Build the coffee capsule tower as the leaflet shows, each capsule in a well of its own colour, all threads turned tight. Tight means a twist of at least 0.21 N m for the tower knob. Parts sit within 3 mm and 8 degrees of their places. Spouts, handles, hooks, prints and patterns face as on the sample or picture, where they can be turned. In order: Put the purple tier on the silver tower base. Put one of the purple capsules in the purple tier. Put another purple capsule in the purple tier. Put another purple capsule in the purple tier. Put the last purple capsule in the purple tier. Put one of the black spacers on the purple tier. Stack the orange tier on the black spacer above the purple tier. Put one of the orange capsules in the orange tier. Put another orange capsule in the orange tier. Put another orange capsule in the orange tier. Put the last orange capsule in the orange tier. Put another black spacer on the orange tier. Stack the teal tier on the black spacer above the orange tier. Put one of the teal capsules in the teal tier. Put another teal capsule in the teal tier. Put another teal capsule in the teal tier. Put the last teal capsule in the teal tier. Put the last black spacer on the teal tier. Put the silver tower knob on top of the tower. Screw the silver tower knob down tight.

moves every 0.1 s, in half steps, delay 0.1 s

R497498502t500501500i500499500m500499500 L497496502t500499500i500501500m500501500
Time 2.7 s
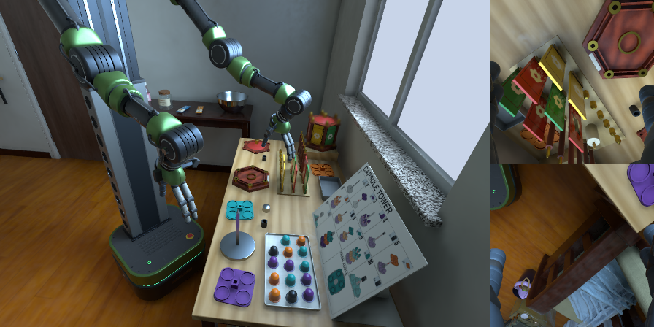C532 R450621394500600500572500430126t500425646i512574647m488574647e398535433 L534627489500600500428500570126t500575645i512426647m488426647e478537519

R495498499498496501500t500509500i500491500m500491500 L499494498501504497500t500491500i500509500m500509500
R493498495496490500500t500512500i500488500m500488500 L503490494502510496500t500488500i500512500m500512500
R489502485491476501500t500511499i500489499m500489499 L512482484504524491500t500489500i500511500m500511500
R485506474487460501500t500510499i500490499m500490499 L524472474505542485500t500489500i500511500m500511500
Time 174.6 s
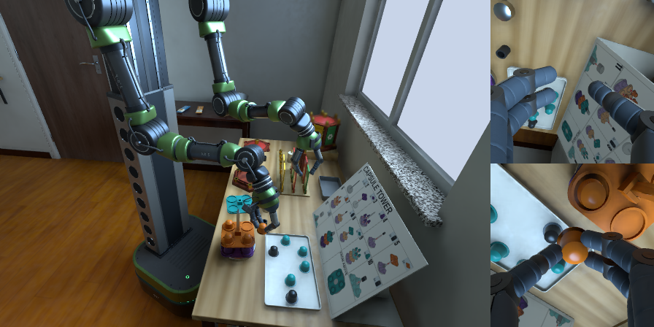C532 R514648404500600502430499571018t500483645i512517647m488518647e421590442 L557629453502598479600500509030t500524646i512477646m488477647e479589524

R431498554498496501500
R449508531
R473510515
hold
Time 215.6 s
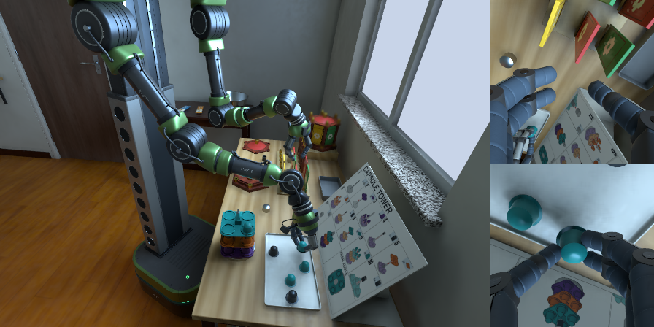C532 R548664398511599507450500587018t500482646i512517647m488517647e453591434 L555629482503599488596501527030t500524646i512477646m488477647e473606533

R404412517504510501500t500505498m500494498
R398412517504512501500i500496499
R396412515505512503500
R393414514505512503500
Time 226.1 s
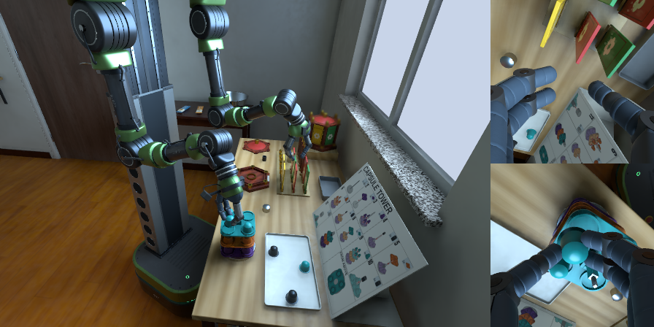C532 R488635396500600500440500580018t500483646i512517647m488518647e406607447 L554629482503599488596501527030t500524646i512477646m488477647e473606533

R494504506
R497502503
hold
hold
R499508503
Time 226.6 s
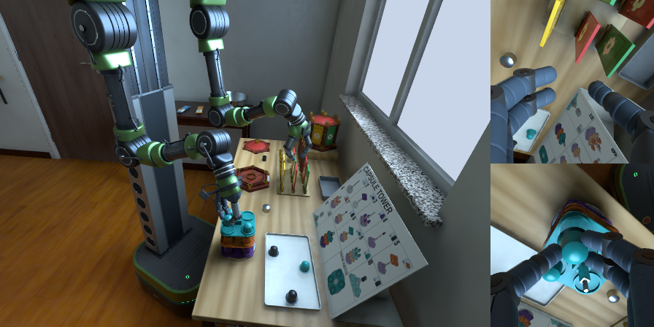C532 R487636397500600500440500580018t500483646i512517647m488518647e403607448 L555629482503599488596501527030t500524646i512477646m488477647e473606533

R499518503
R497530505
R497538503
R497536503
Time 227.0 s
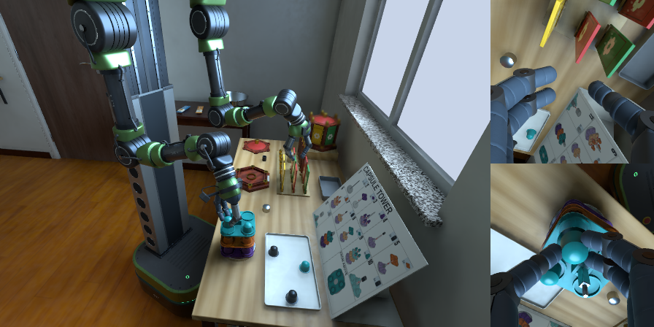C532 R487639398500600500440500580018t500483646i512517647m488518647e403607448 L554629482503599488596501527030t500524646i512477646m488477647e473606533

R499528503
R499516503
hold
hold
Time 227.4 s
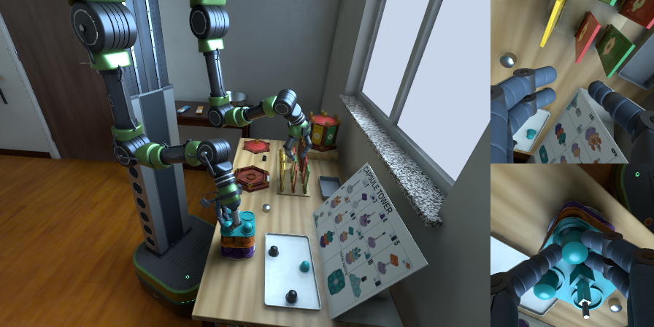C532 R487644398500600500440500580018t500483646i512517647m488518647e401607449 L554629482503599488596501527030t500524646i512477646m488477647e473606533

hold
Rt500504499i500496499m500496499
Rt500501500i500499500m500499500
Rt500499500i500501500m500501500
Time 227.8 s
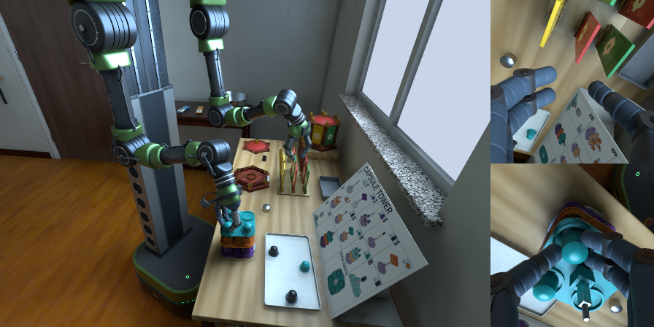C532 R487644398500600500440500580018t500483646i512517647m488518647e401607449 L554629482503599488596501527030t500524646i512477646m488477647e473606533

Rt500498500i500502500m500502500
Rt500497500i500503500m500504500
Rt500496500i500505500m500505500
Rt500495500
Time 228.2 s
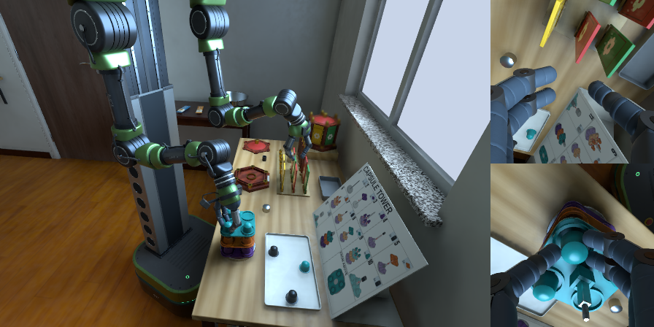C532 R487644398500600500440500580022t500480646i512519647m488520647e401607449 L554629482503599488596501527030t500524646i512477646m488477647e473606533

Rm500501500
hold
hold
R498496501
R498486501
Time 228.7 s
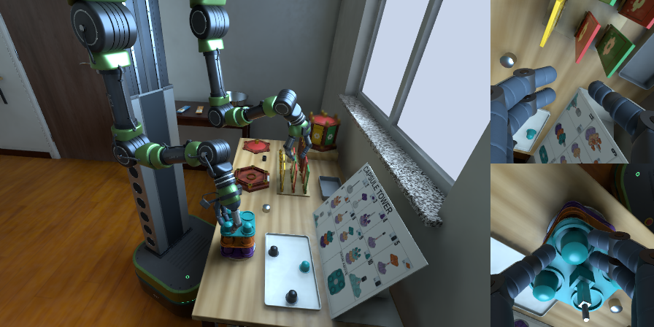C532 R487644398500600500440500580031t500475646i512523647m488523647e401607449 L554629482503599488596501527030t500524646i512477646m488477647e473606533

R502470499
R510452492
R524442484500498500500
R548452467502494499500
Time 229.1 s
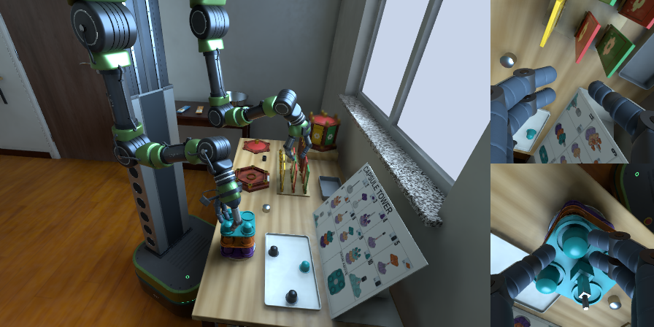C532 R488640398500600500440500580031t500475646i512523647m488523647e402607448 L554629482503599488596501527030t500524646i512477646m488477647e473606533

R574472457502490499500
R599494455502486499500
R618510461500484500500
R627528469500484500500
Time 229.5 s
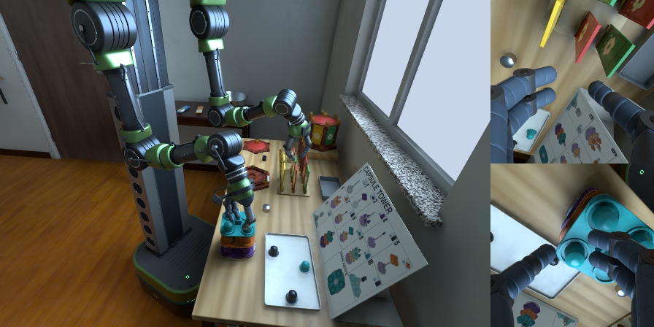C532 R498635392500600501437499577031t500475646i512523647m488523647e414606442 L554629482503599488596501527030t500524646i512477646m488477647e473606533

R632542478499484498500
R629556483499484498500
R628566485497482499500
R624572487497482499500
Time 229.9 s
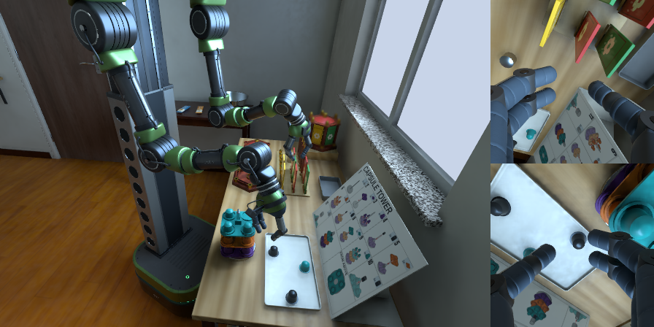C532 R520641387499600501430498571031t500475646i512523647m488523647e431602435 L555629482503599488596501527030t500524646i512477646m488477647e473606533

R624574487499482498500
R616574489499484496500
R604570491499484496500
R574560495
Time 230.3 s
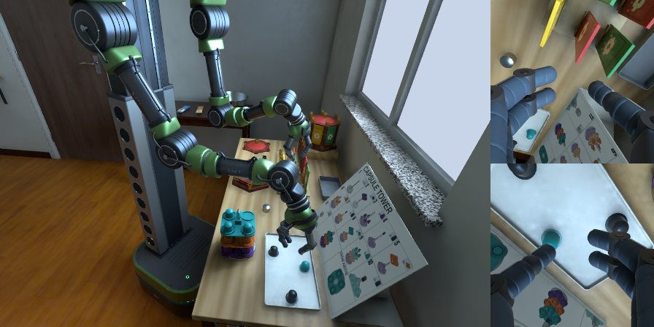C532 R540653384499600501423498564031t500475646i512523647m488523647e448594429 L554629482503599488596501527030t500524646i512477646m488477647e473606533

R543546496499492498500
R517528501
R504514501
hold
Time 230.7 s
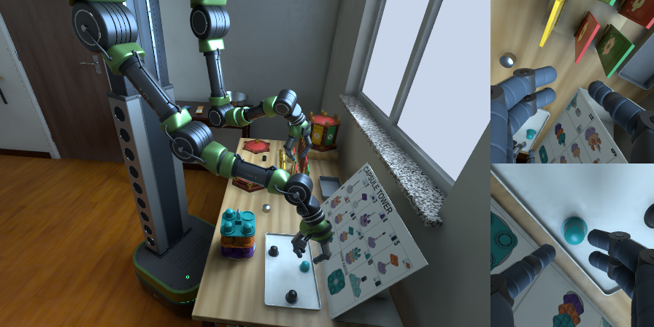C532 R550662383499600501420499560031t500475646i512523647m488523647e458586426 L555629482503599488596501527030t500524646i512477646m488477647e473606533

hold
hold
R496508501
R496520501
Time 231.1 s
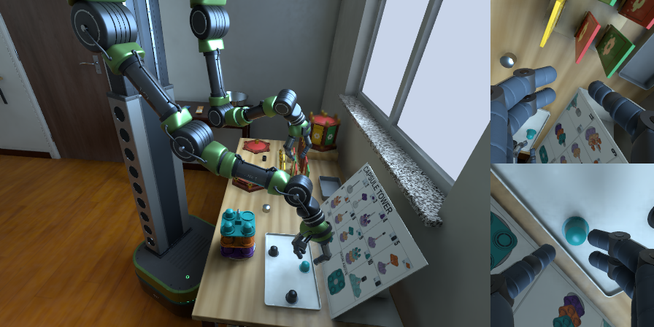C532 R551663383500600500420499559031t500475646i512523647m488523647e459585425 L554629482503599488596501527030t500524646i512477646m488477647e473606533

R494534502499502498500
R496544501
R496542501
R497532503
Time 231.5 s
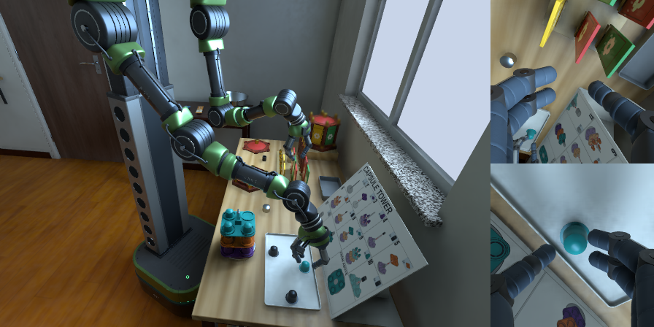C532 R550669383500600500420500560031t500475646i512523647m488523647e460585425 L554629482503599488596501527030t500524646i512477646m488477647e473606533

R497518503
hold
hold
R498498501
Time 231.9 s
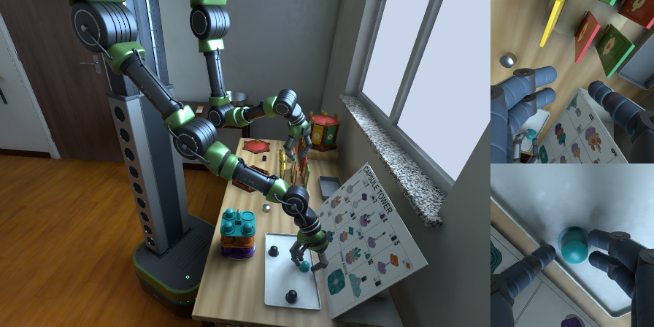C532 R550672384500600500420500560031t500475646i512523647m488523647e461583424 L554629482503599488596501527030t500524646i512477646m488477647e473606533

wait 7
Rt500506500i500494500m500495500
hold
Rt500506500i500494500m500494500
Rt500506500i500494500m500494500
